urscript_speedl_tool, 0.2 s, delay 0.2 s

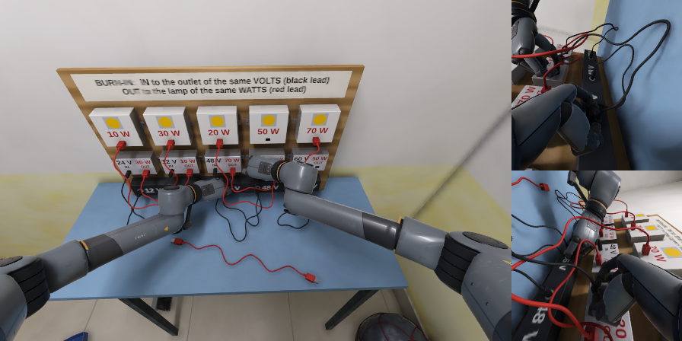R 5 548 539, -4 68 74, -97 -20 13, 2, tips 18 33 108, 25 57 108, 6 45 64, -14 43 57. L -136 654 535, -1 74 68, -96 18 -21, 1, tips 16 -33 107, 25 -57 109, 6 -45 63, -14 -42 57. Base. Camera 727, 0 71 70, 100 0 0

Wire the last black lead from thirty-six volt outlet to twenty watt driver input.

speedl(in_tool([-0.001, 0.004, 0.028, 0.01, 0.05, 0.01]), a=5) # right
rq_move(255) # right
set_thumb([-0.009, -0.043, 0.026]) # right
set_index([0.005, 0.043, 0.037]) # right
set_middle([0.000, 0.000, 0.000]) # right
set_ring([0.000, 0.000, 0.000]) # right
speedl(in_tool([0.018, 0.000, -0.010, 0.02, 0.00, 0.00]), a=5) # left
rq_move(255) # left
set_thumb([-0.002, 0.009, 0.002]) # left
set_index([0.000, -0.007, 0.007]) # left
set_middle([0.000, 0.005, 0.005]) # left
set_ring([0.000, 0.000, 0.000]) # left
set_base([0.000, 0.000, 0.00])
